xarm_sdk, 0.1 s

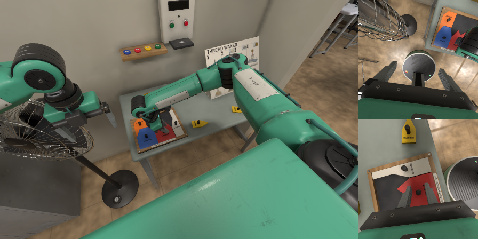R 530 -150 54, -6 -43 -90, -99 15 -1, 34. L 454 97 296, 0 0 -100, 0 -100 0, 110. Camera 124 -32 658, 55 -27 -79, -44 -90 0
right.set_servo_cartesian([529.7, -150.4, 53.6, -179.5, -25.5, -98.6])
right.set_gripper_position(260)
left.set_servo_cartesian([453.6, 97.0, 296.3, -180.0, 0.1, 0.1])
left.set_gripper_position(850)

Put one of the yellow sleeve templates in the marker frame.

right.set_servo_cartesian([527.8, -177.6, 68.1, -179.6, -21.7, -87.5])
left.set_servo_cartesian([453.4, 96.8, 296.4, -179.9, 0.1, 0.1])
